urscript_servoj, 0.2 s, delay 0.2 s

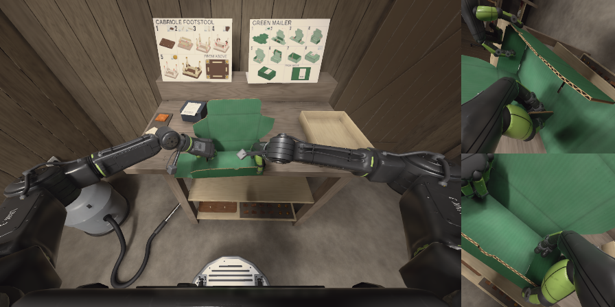R joints 73 41 -88 116 38 -74 74, 479 -106 912, 1 1 -100, 99 13 1, 63, tips 16 9 124, 23 86 126, 7 87 125, -10 40 67, -22 39 59. L joints 63 41 -77 92 83 -42 -60, 541 99 882, 47 -2 -88, 7 100 1, 0, tips 11 -38 123, 22 -48 124, 5 -50 123, -10 -43 55, -22 -42 51. Torso joints 442. Base. Head 0 49. Camera 98 0 1408, 66 0 -75, 0 -100 0
servoj([1.2682, 0.7154, -1.5347, 2.0207, 0.6687, -1.2952, 1.2869]) # right
rq_move(89) # right
set_thumb([0.016, 0.009, 0.124]) # right
set_index([0.023, 0.086, 0.126]) # right
set_middle([0.007, 0.087, 0.125]) # right
set_ring([-0.010, 0.040, 0.067]) # right
set_little([-0.022, 0.039, 0.059]) # right
servoj([1.1065, 0.7240, -1.3470, 1.6103, 1.4498, -0.7390, -1.0536]) # left
rq_move(255) # left
set_thumb([0.011, -0.038, 0.123]) # left
set_index([0.022, -0.048, 0.124]) # left
set_middle([0.005, -0.050, 0.123]) # left
set_ring([-0.010, -0.043, 0.055]) # left
set_little([-0.022, -0.042, 0.051]) # left
set_torso([0.442])
set_base([0.000, 0.000, 0.0000])
set_head([-0.0015, 0.8508])

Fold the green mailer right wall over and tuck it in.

servoj([1.2941, 0.7940, -1.5651, 2.0308, 0.7367, -1.1266, 1.0947]) # right
rq_move(53) # right
set_thumb([0.015, 0.002, 0.124]) # right
set_index([0.023, 0.092, 0.125]) # right
set_middle([0.006, 0.096, 0.124]) # right
set_ring([-0.010, 0.041, 0.067]) # right
set_little([-0.021, 0.039, 0.059]) # right
servoj([1.0917, 0.7114, -1.3548, 1.5793, 1.4628, -0.7369, -1.0798]) # left
set_thumb([0.021, -0.079, 0.099]) # left
set_index([0.018, -0.031, 0.114]) # left
set_middle([0.005, -0.033, 0.113]) # left
set_little([-0.021, -0.042, 0.051]) # left
set_base([0.000, 0.000, -0.0001])
set_head([-0.0004, 0.8483])
